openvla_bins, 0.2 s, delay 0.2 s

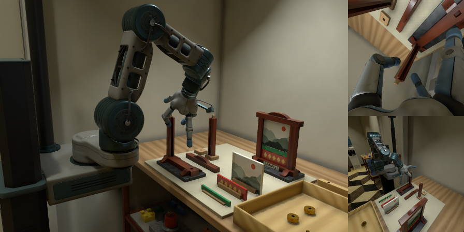R 10 27 1154, -27 67 69, -88 11 -46, 44, tips 0 -32 158, 119 0 142, 0 31 157, -116 0 144. Camera 482, 1 -97 -22

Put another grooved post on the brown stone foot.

147 131 125 120 171 138 71 128 128 128 128 128 128 128 128 128 126 128 127
